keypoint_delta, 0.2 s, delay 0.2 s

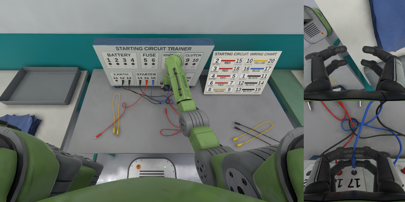R 113 692 496, 0 100 10, -100 0 0, 0, tips 19 -6 128, 18 4 128, -18 8 129, -18 -11 133. L -641 616 152, 4 100 6, -89 1 45, 33, tips 19 25 131, 18 -24 131, -18 -24 131, -18 24 131. Base. Head 0 60. Camera 1592, 0 87 50, 100 0 0

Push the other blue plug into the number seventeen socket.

R501504510t499515490i500478483m500474480r500531474 L500500500504500497496500501i500500500m500500500r500500500 B500500500
